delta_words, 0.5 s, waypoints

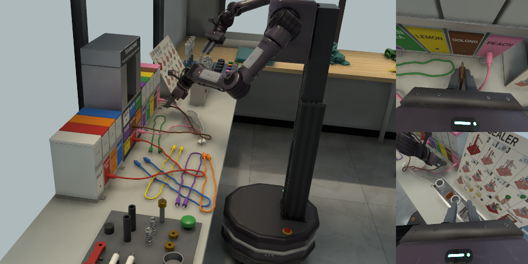R 73 606 2255, -50 74 -44, -67 0 75, 24. L -110 795 1934, -56 82 8, 16 1 99, 14. Base. Camera 1620, 2 44 90, 100 -5 0

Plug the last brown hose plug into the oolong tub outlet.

R right 0 L left 23 down 1 away 3 tipright 1 close 14
